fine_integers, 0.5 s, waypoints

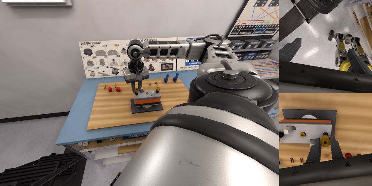R 340 -343 160, 0 0 -100, 48 88 0, 22. L 288 365 388, 0 0 -100, 0 -100 0, 110. Base. Head -51 45. Camera 92 -63 504, 45 -55 -70, -77 -63 0
34045,-34277,16003,-7709,-30432,17,2187,28807,36464,38775,31412,18,13,11000,0,0,0,-8848,7810

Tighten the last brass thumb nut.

34075,-34185,15990,-23174,-21180,34,1163,28805,36472,38770,31411,18,11,11000,-1,1,1,-8843,7808
